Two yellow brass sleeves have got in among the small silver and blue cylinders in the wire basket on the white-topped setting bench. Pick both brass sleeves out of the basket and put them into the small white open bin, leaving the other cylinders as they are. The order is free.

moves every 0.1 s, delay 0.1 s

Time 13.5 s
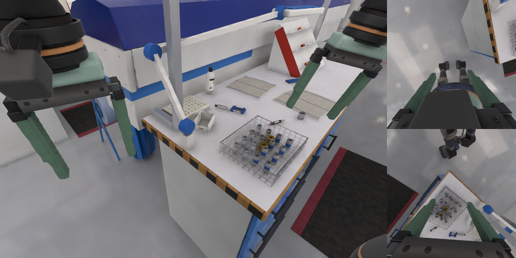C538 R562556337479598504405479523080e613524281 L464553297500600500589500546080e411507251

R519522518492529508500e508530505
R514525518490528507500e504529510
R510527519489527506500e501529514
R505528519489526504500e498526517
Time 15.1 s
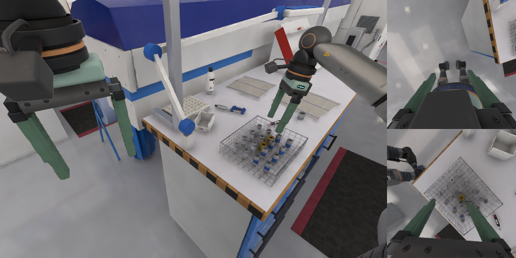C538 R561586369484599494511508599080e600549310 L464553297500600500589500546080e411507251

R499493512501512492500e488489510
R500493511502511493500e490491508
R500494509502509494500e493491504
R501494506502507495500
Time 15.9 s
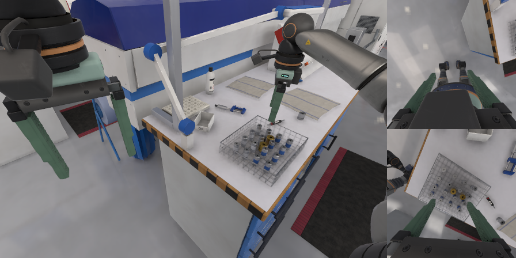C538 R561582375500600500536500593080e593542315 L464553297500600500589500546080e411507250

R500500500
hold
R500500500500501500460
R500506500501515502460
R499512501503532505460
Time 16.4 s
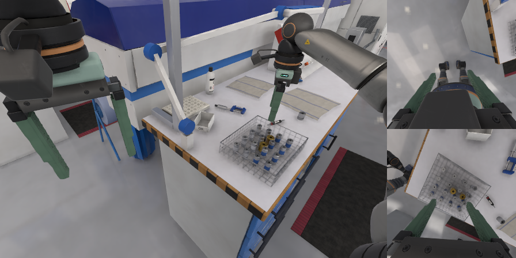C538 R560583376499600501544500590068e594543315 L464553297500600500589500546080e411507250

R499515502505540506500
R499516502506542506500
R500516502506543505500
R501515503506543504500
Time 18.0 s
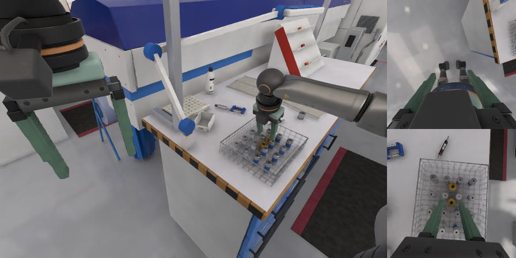C538 R562606377525594524569500428037e598549312 L464553297500600500589500546080e411507250

hold
R500508499
R500518498
R500525499
R500527500
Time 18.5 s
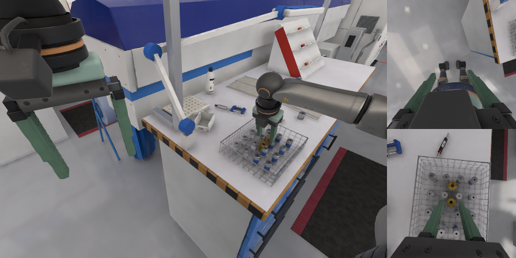C538 R562610377525594524569500428037e598550312 L464553297500600500589500546080e411507250

R500520500
R500511500
R499505500
hold
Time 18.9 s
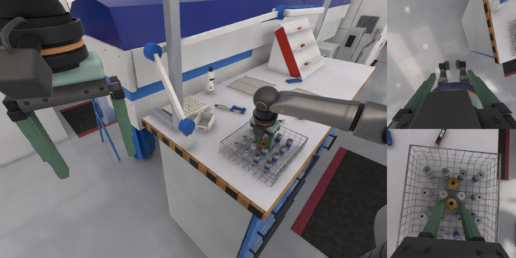C538 R562618377525594524569500428037e597552313 L464553297500600500589500546080e411507250

R500500500
hold
R500499500500500501463
hold
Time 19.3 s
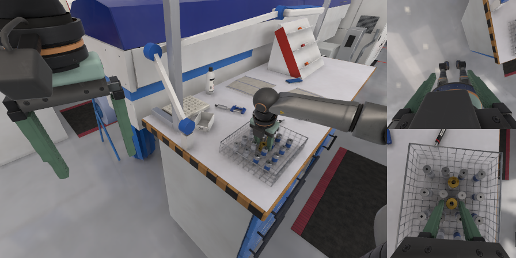C538 R562619377525594524569500428036e597552313 L464553297500600500589500546080e411507250

R500500500
hold
hold
hold
R500491500
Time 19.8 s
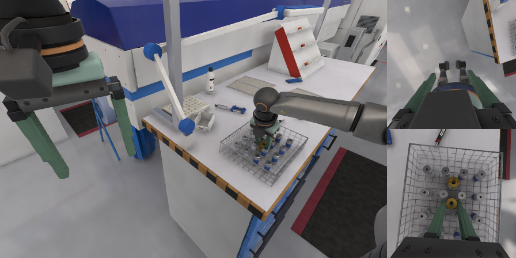C538 R562619377524594524569501428026e598552312 L464553297500600500589500546080e411507250

R500481500500499499500
R499466502500497499500
R495459505500492499500
R480466517502480498500e492489506
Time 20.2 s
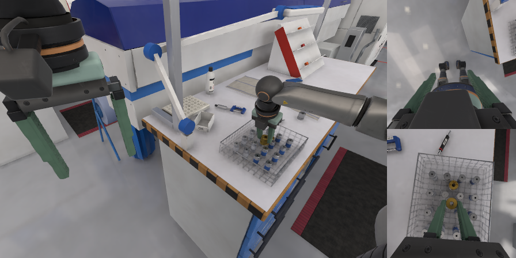C538 R562608377524594525572500431026e598551312 L464553297500600500589500546080e411507250

R465480530504468497500e484491513
R456491537505463497500e480494515
R455498538506462498500
R453499538507461499500
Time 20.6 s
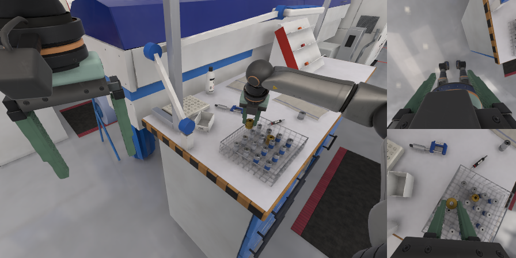C538 R547600390512592538596499471026e592547317 L464552297500600500589500546080e411507250

R452499538506461500500
R451500537506461501500
R452500536506462502500
R456501532506465503500
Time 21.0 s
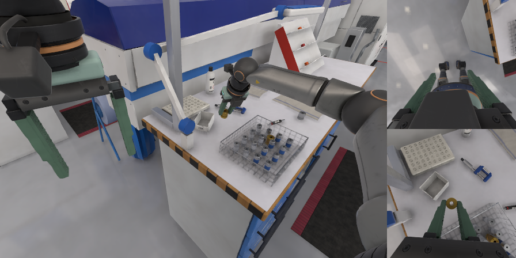C538 R526600406487588546596500528026e581548323 L464552297500600500589500546080e411507250

R459502529505467503500
R469508522504475503500
R480515514503485502500
R491514507502493501500
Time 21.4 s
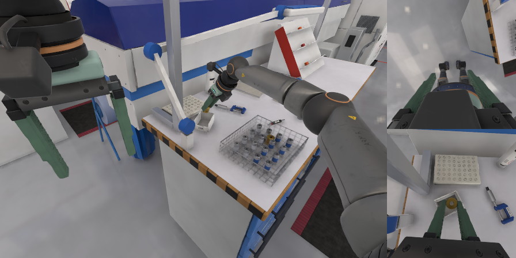C538 R511603417465584541576500565026e566552329 L464552297500600500589500546080e411507250

hold
hold
hold
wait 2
R500502501
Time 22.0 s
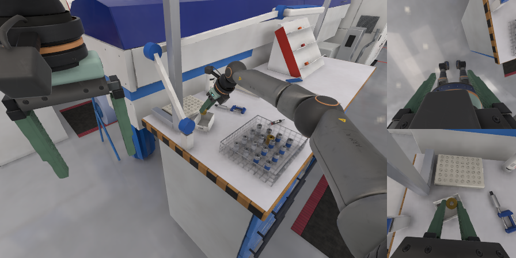C538 R509605418463583541574500568026e562554330 L464552297500600500589500546080e411507250

R501506502
R500513502
R499519501
R499522500
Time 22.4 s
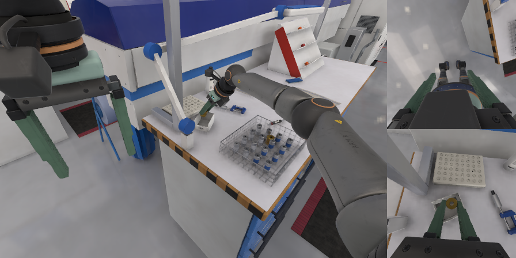C538 R509609419463583541574500568026e561555330 L464552297500600500589500546080e411507250

R500522500
R501516500
R501510500
R500504500
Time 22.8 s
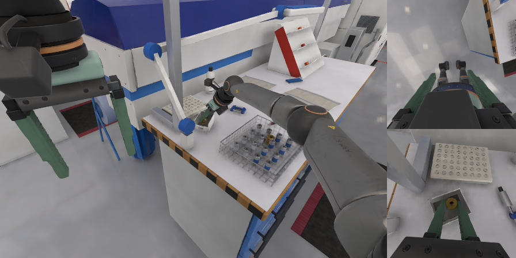C538 R509618419463583541574500568026e560560330 L464552297500600500589500546080e411507250

hold
hold
hold
R500500500500499500510
R500500500500499500506
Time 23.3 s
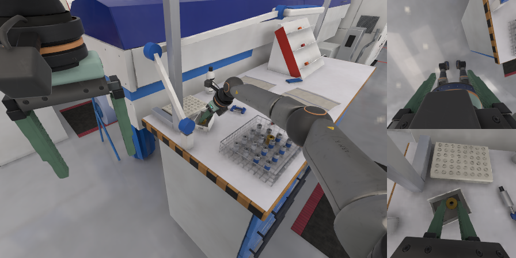C538 R509618419463583541574500568026e560560330 L464552297500600500589500546080e411507250

hold
hold
hold
hold
R501482500500501500500
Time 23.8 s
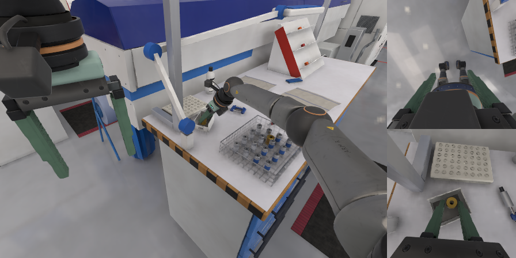C538 R509618419462583541573500568032e560560330 L464552297500600500589500546080e411507250

R504465498499504500500
R519466492497516498500
R535478484495528497500
R548489478494534497500
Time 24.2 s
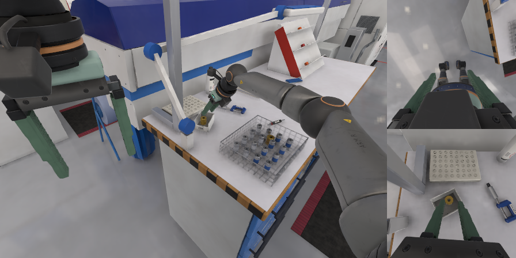C538 R517606416474586544587500550032e570552328 L464552297500600500589500546080e411507250

R555496473493538497500
R557500470492540498500e531490486
R557501468492541500500e526490487
R557502467491541501500
